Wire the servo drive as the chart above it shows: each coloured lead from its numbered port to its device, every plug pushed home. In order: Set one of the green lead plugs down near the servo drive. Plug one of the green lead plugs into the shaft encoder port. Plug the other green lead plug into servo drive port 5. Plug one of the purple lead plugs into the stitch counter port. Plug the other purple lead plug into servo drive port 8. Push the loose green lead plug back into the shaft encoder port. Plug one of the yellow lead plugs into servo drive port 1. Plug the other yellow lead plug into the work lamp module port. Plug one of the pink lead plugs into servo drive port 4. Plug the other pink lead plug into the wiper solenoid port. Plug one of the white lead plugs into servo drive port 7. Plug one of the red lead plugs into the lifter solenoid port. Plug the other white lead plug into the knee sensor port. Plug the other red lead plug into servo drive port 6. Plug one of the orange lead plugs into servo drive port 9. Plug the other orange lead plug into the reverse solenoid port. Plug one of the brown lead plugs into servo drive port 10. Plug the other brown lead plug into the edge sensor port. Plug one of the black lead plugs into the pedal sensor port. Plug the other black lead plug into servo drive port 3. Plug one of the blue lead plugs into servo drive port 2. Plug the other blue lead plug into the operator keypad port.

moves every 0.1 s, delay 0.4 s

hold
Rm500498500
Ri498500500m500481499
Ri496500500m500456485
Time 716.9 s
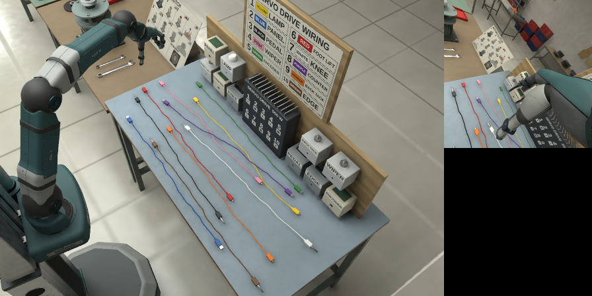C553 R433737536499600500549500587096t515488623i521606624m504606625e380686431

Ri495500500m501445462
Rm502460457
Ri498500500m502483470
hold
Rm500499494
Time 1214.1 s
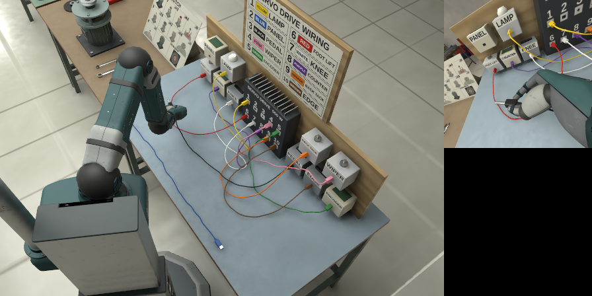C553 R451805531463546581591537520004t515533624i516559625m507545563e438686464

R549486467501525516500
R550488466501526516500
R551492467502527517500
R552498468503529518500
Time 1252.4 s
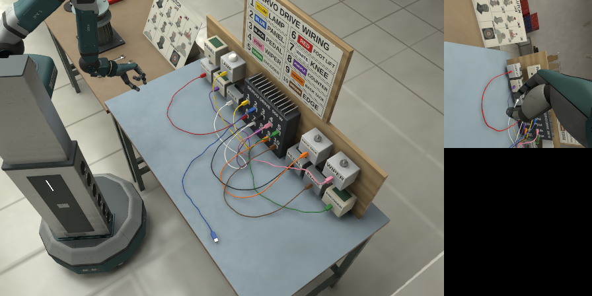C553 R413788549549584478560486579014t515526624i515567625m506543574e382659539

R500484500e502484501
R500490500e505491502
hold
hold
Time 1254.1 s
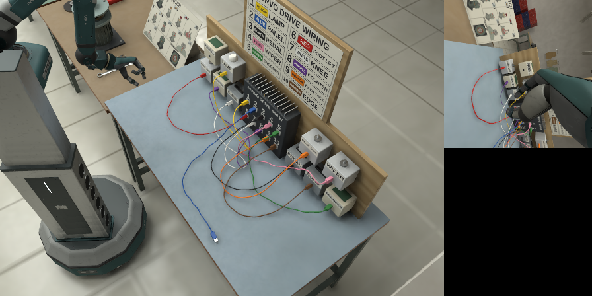C553 R417778538548584474565486574014t515526624i515567625m506543574e386648531

B477502428
R500500499 B475502424
B474503420
B472503415
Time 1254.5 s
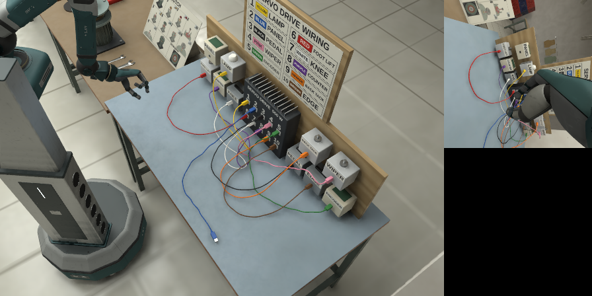C553 R421778518544584468574486565014t515526624i515567625m506543574e391648512

B471503414
B470503412
B470504411
B470504410
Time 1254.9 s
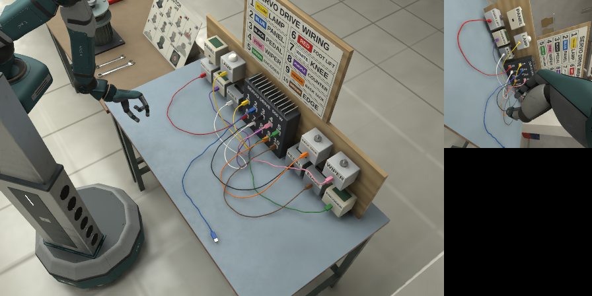C553 R423778485536584460587486548014t515526624i515567625m506543574e392648485

B470504412
B469504415
B469504416
B470504418
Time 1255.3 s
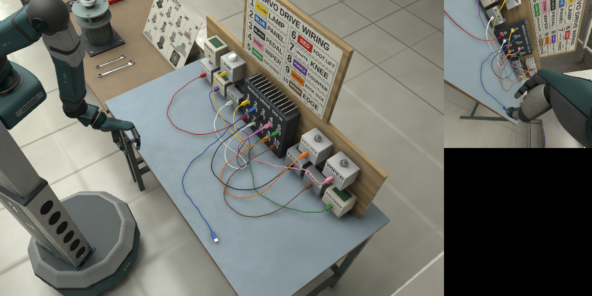C553 R416778447525584452596486525014t515526624i515567625m506543574e385648454

B472504421
B473503426
B474503430
B475503432
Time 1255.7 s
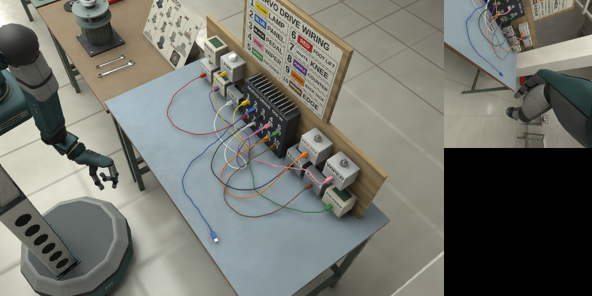C553 R398778410511584447599486499014t515526624i515567625m506543574e371648426

B476503436
B478503442
B480502447
B483502453
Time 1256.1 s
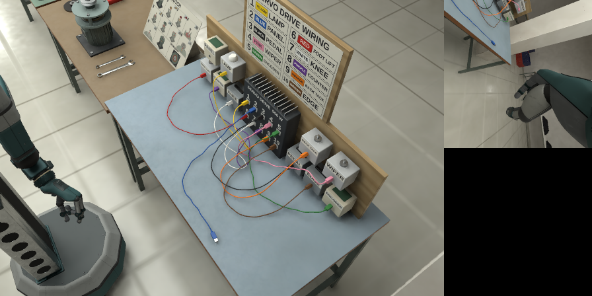C553 R376778383499584446596486476014t515526624i515567625m506543574e353648404

B485502457
B487502462
B489502469
B492502476
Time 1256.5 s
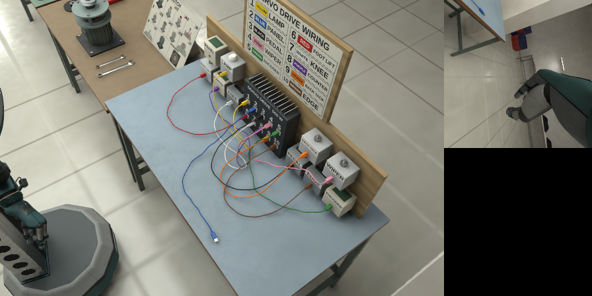C553 R354778366490584447590486460014t515526624i515567625m506543574e336648391

R501500501 B495502483
B497502490
B500502495
B506502495
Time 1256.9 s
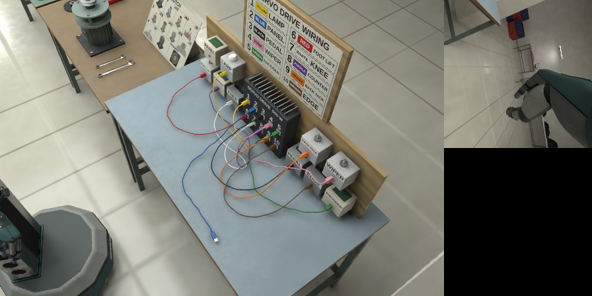C553 R339778357484584448586486450014t515526624i515567625m506543574e326648385

B514502492
B522501485
B530501477
B537500472
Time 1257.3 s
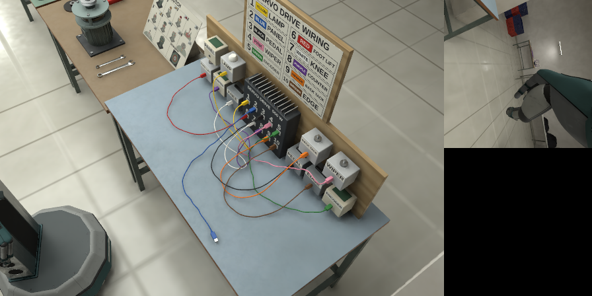C553 R338778356484584449585486449014t515526624i515567625m506543574e326648385

B544499469
B551498467
B556498467
B561497466
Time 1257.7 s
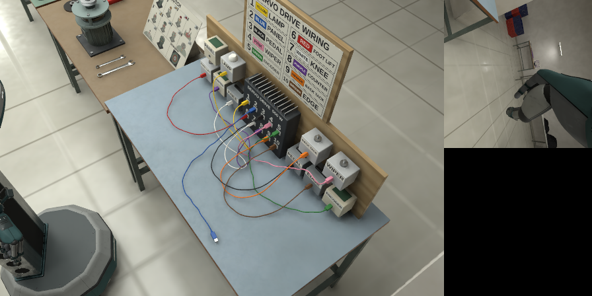C553 R348778357483584449584486448014t515526624i515567625m506543574e337648386

B565496465
B568496466
B570496469
B571496470
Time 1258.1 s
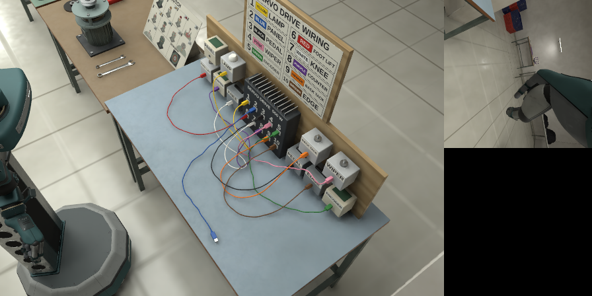C553 R366778357479584450580486442014t515526624i515567625m506543574e356648386

B572496471
B571496472
B569496475
B567496477
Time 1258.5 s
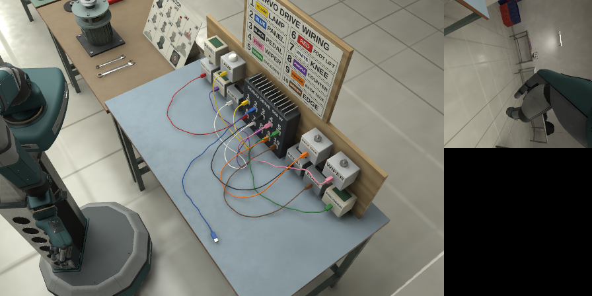C553 R387778354474584452574486435014t515526624i515567625m506543574e380648384

B563497480
B559497483
B554497484
B548497486
